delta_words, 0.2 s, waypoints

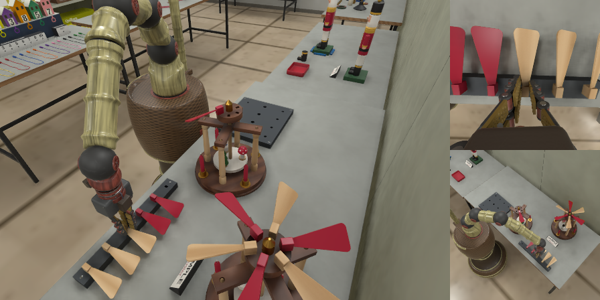R -319 691 440, -6 100 2, -42 0 -91, 15. Base. Camera 726, -2 66 75, 100 3 0

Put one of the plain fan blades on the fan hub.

R right 1 up 9 near 1 tipaway 0 close 15 B500500500
